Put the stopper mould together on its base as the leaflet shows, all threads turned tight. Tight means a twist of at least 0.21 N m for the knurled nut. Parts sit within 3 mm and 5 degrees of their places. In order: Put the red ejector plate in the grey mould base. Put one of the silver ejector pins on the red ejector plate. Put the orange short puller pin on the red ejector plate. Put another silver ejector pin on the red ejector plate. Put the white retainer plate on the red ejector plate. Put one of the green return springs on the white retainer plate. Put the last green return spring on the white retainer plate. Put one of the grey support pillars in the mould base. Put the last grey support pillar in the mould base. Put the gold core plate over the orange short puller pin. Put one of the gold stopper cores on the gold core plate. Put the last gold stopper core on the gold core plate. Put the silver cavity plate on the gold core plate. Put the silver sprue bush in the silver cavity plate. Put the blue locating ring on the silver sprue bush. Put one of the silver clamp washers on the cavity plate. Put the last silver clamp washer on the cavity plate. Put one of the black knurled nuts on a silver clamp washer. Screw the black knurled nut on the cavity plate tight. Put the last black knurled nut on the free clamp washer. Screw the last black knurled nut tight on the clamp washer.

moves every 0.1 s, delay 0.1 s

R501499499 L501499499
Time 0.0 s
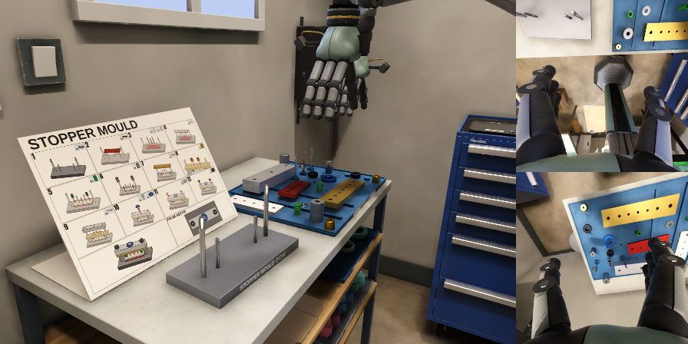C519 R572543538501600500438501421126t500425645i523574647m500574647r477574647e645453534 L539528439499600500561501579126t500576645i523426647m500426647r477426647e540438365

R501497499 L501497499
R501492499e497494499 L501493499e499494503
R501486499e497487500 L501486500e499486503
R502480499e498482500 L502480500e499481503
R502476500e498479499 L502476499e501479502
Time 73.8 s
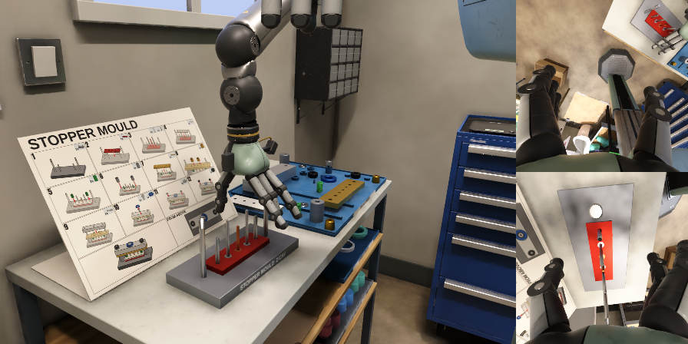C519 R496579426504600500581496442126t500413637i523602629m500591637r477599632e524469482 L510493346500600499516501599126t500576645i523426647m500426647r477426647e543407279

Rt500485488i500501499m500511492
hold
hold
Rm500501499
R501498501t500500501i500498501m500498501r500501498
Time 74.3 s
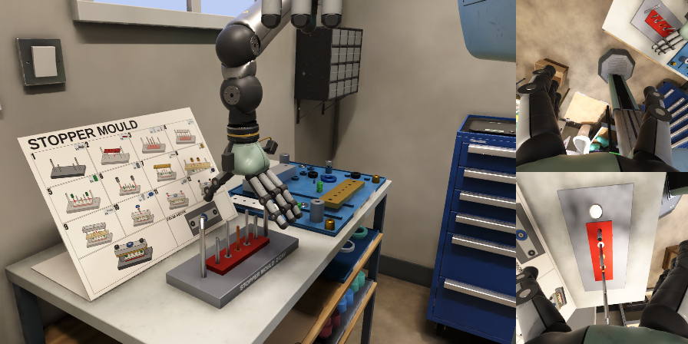C519 R496579426504600500581497442126t500398625i523603628m500602629r477600632e524469482 L510493346500600499516501599126t500576645i523426647m500426647r477426647e543407279

R502492501t500504504i500494504m500494503r500497500
R503486504t500508507i500490505m500491505r500493502
R506486514t500511509i500489507m500490507r500491504
R509489526500499501500t500511508i500495503m500495503r500493503
R512497535t500505504i500495504m500496503r500497502
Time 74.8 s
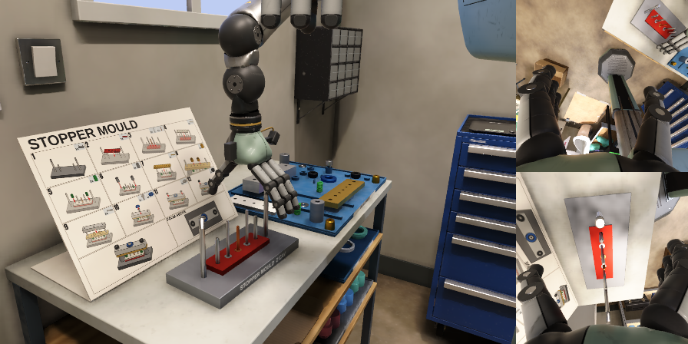C519 R498573432503600500582497442126t500408634i523591636m500591636r477590636e526465489 L510493346500600500516501599126t500576645i523426647m500426647r477426647e543407279

R514505541500499501500t500504503i500496503m500497502r500496502
R515509546500498501500t500499499i500499500r500499500
R514509548500498501500t500499500i500499500m500497502r500499501
R512509550500498501500t500501501i500498501r500499501e525497534
R510509549t500499500i500500501r500501500e524497529
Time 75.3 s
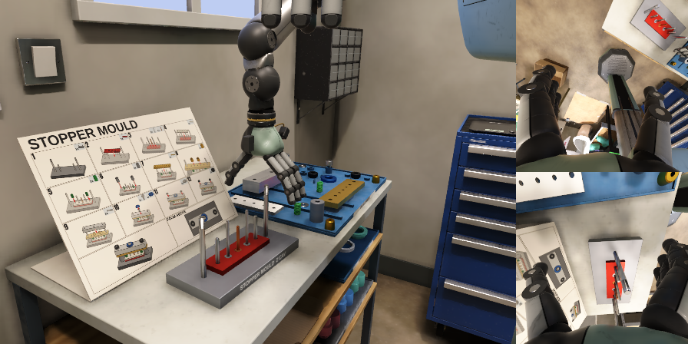C519 R505578457501600500583499445126t500409635i523588637m500588638r477587638e539465508 L510493346500600499516501599126t500576645i523426647m500426647r477426647e543407279

R507508549500498501500t500501501i500499501m500498501r500501500e524498526
R502509550t500502502i500499501m500499501r500499501
R492510547501499501500
R484512541501499500500t500502501
R484519531501499500500
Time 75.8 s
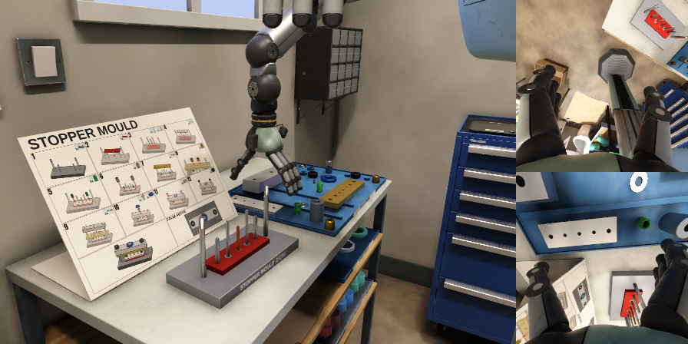C519 R503583483501600500585499447126t500411637i523587639m500586639r477587639e549465518 L511493347500600499516501599126t500576645i523426647m500426647r477426647e543406279

R489524520m500500499
R494522510
R498517504
R501511501500499501500
R502506500
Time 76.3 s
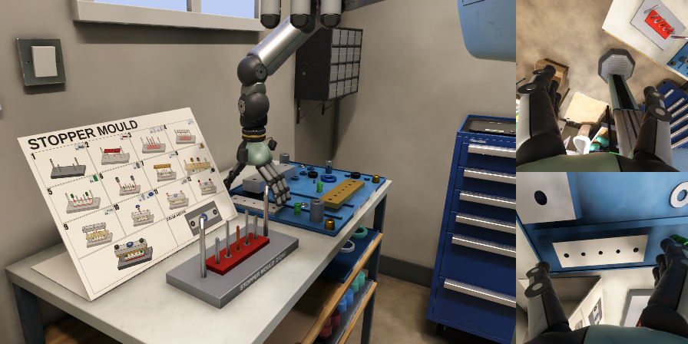C519 R500594489501600500586499448126t500412637i523586639m500586639r477587639e547472516 L510493346500600499516501599126t500576645i523426647m500426647r477426647e543406279

hold
R501500500
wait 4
R501499499
hold
R500499499
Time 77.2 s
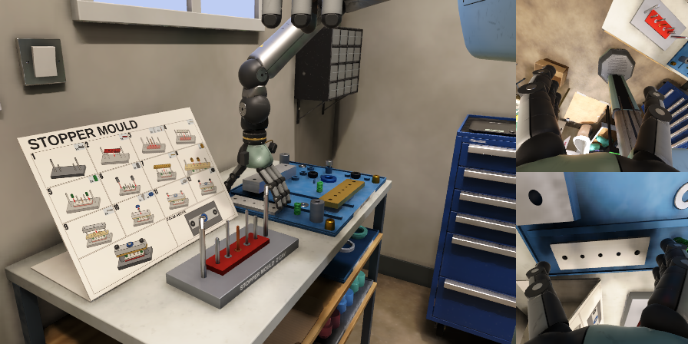C519 R500595489500600500586500448126t500412637i523586639m500586638r477587639e547472515 L511493346500600499516501599126t500576645i523426647m500426647r477426647e543406280

hold
hold
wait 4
R501503501
R501507501
R502509501
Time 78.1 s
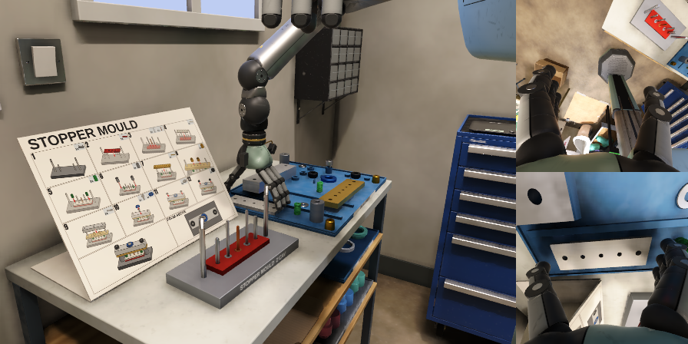C519 R499597489501600500586500448126t500412637i523586639m500586638r477587639e547473515 L510493346500600499516501599126t500576645i523426647m500426647r477426647e543406280

R501507500
R501504500
R501502500
R501501500
hold
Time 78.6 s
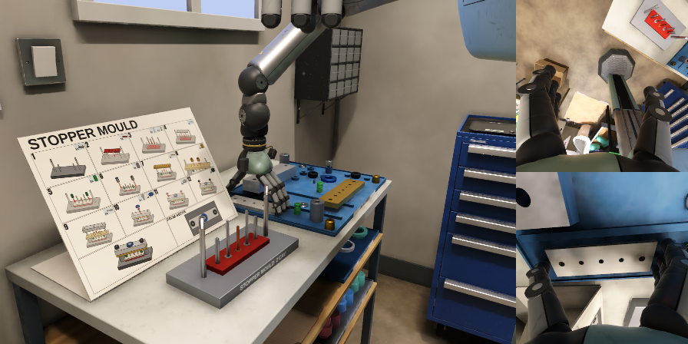C519 R499599489501600500586500448126t500412637i523586639m500586638r477587639e546475514 L510493346500600499516501599126t500576645i523426647m500426647r477426647e543406279

hold
Rt500501501i500498501r500497501
Rt500505504i500495504m500497503r500494504
Rt500508506i500491506m500493505r500491506
Rt500507504i500495503m500490506r500495503
Rt500504501i500493503m500495503r500498501
Rt500508503i500496501m500499500r500497501
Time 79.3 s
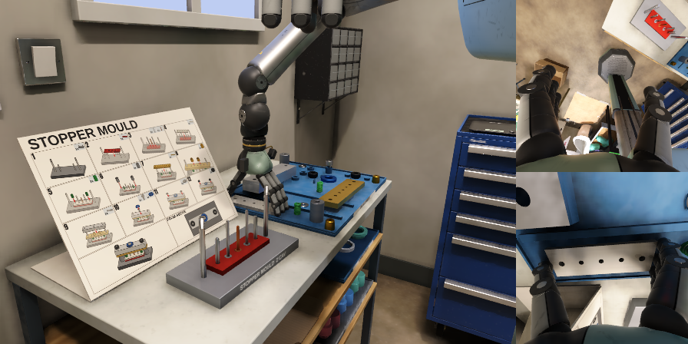C519 R499599489501600500586500448126t500415640i523582642m500582642r477582642e546475514 L511493346500600499516501599126t500576645i523426647m500426647r477426647e543406280

Rt500513506i500494503m500497501r500494503
Rt500518508i500492504m500494502r500491504
Rt500519508i500490504m500493503r500490504
Rt500518508i500490504
hold
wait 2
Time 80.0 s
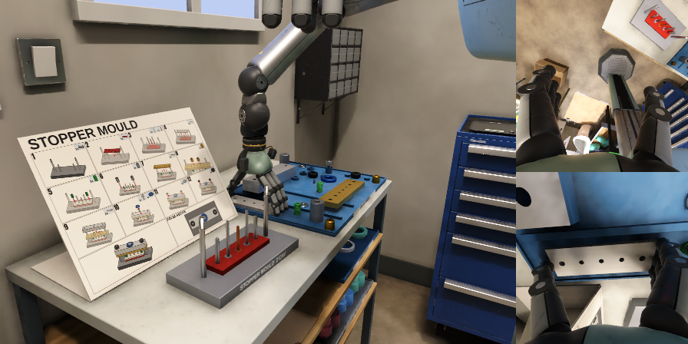C519 R499599489500600501586500448126t500417641i523581642m500582642r477581642e546475514 L511493346500600499516501599126t500576645i523426647m500426647r477426647e543406280

R502493499
R502486499e498490501
R500479500
R501475500
R505482500500498500500t500511504m500496502
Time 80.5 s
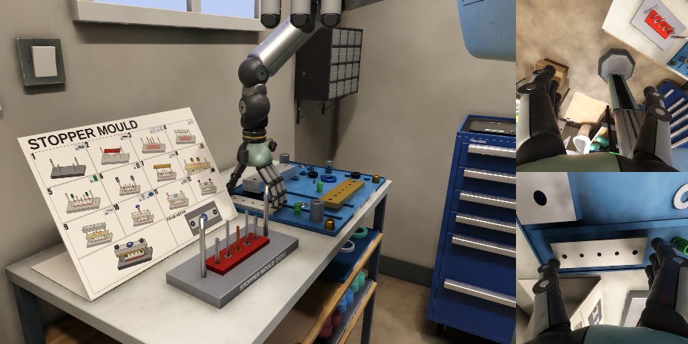C519 R500591489500600500586500448126t500430647i523574646m500576644r477574645e548469517 L510493346500600499516501599126t500576645i523426647m500426647r477426647e543406280

R509490500500494500500t500493497i500502500m500499501r500502500
R512496501500490500500m500500501
R509499501r500502500e505502504
R504499500500498499500
hold
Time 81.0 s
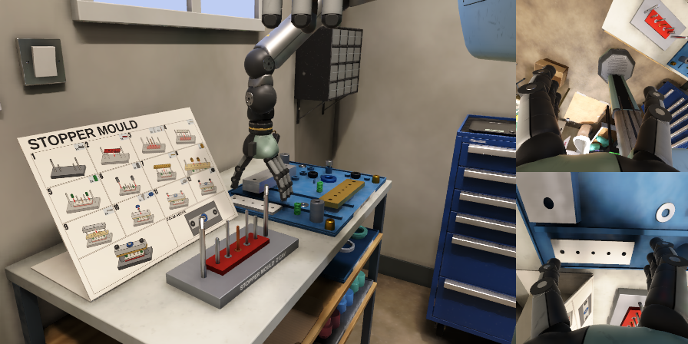C519 R504589489501600500591499458126t500424644i523576646m500576645r477576646e550468519 L511493347500600499516501599126t500576645i523426647m500426647r477426647e543407280

Rt500499500
R501500500
hold
R501499500
R499501500500501500500t500496498i500503498m500504498r500504498
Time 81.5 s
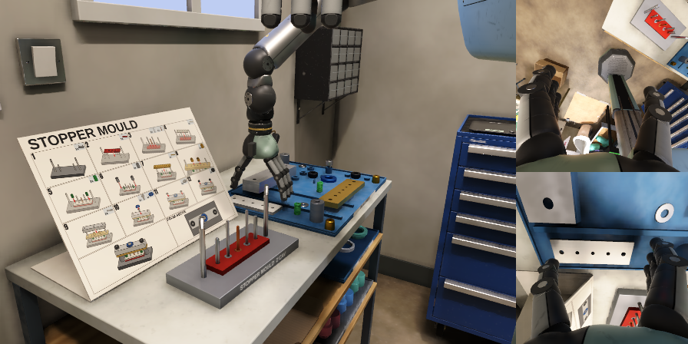C519 R503589489501600500591499458126t500423644i523576646m500576646r477575646e550468519 L510493346500600499516501599126t500576645i523426647m500426647r477426647e543407280

R497504500500503500500t500493496i500507496m500507496r500507496
R495506500500504500500t500490494i500510494m500510494r500510494
R494507499500505500500i500508495r500508495
R494507500500505500500t500494496
R495507500500504500500
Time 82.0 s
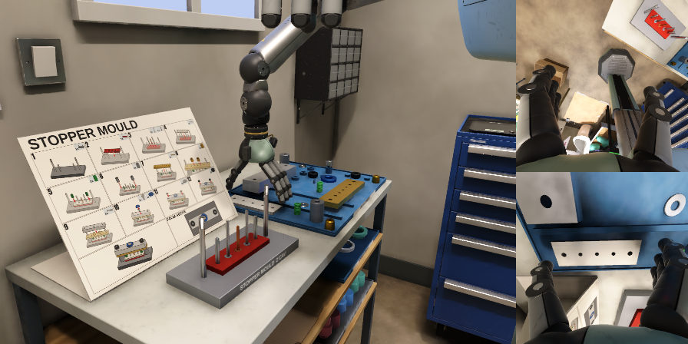C519 R500593489502600500587499451126t500414639i523586640m500586640r477586640e548471517 L510493346500600499516501599126t500576645i523426647m500426647r477426647e543407280

R496509500500504501500
R497511500500503501500
R500511500
R501510500
R501508500
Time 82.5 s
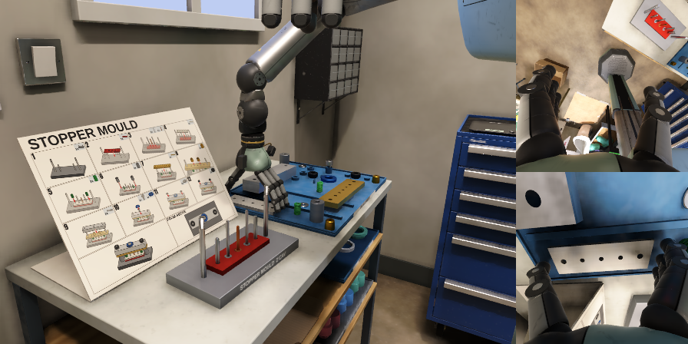C519 R499599490501600500585499447126t500412637i523586639m500586639r477586639e546475514 L510493346500600499516501599126t500576645i523426647m500426647r477426647e543407279

R501505499
hold
R501500500
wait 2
Rt500503502i500499501m500498501r500498501
Rt500506504i500495503m500494504r500494504
Rt500509506i500492505
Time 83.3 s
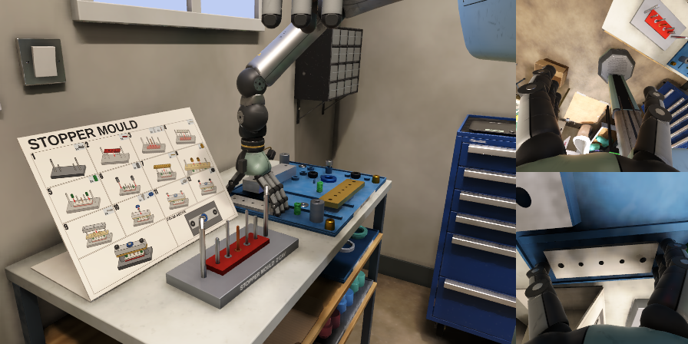C519 R499600490501600500585499447126t500412638i523586640m500586640r477586640e546476514 L510493346500600499516501599126t500576645i523426647m500426647r477426647e543407280

Rt500507504i500494504m500494504r500494504
Rt500508504i500494503m500492504r500492504
Rt500503502i500493504m500492504r500492504
Rt500502501
Rt500506503i500497501m500496502r500496502
Rt500512505i500496501m500495502r500495502
Rt500517507i500493502m500492503r500492503
Ri500492503
